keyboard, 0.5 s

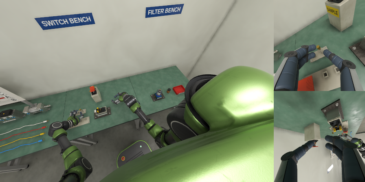R -211 752 438, -80 58 16, -20 -1 -98, 30, tips 0 -24 145, 12 23 147, -12 23 147. L -547 815 326, -24 52 82, 88 47 -4, 19, tips 0 19 145, 12 -17 146, -12 -18 146. Base. Camera 1732, 0 82 58, 100 0 0

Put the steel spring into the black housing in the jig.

R> a1 L> a45 f41 w20 k2 e1
